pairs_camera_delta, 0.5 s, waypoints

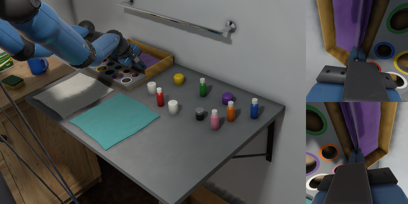R -49 -155 1670, 49 43 76, 54 -83 12, 6. L -179 -220 1791, 49 43 76, -53 84 -12, 7. Base. Camera 846, -12 -82 -57

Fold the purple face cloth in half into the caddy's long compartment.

R: position x=+1 y=-1 z=+0 grip=+18 | L: position x=+1 y=-2 z=+0 rotation rx=-0.2 ry=+0.2 rz=+0.4 grip=+17 | base forward=+0 left=+0 turn_left=+0.0
